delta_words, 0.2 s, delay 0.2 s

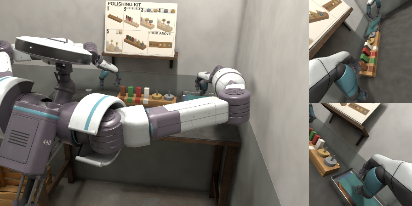R 291 659 1597, -7 92 37, -27 -38 88, 25, tips 21 35 153, 30 80 155, 5 81 154. L -253 652 1631, -10 98 15, -83 0 -56, 70, tips 21 -12 153, 30 -102 155, 5 -103 154. Base. Camera 1582, 1 43 91, 100 -3 0

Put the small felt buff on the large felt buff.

R right 0t500500500m501501500 L left 56 down 14 away 31 cw 7 open 1t500500500i500500500m500500500 B500500500
